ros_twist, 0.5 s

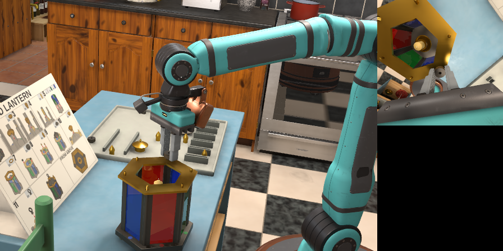R 584 58 190, 0 0 -100, 50 -87 0, 24. Camera 789 1118 731, -21 -89 -39, -98 19 8

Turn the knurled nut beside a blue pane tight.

twist: {linear: {x: 0.000, y: 0.000, z: 0.000}, angular: {x: 0.00, y: 0.01, z: 2.05}}
gripper: {position: 0.035}
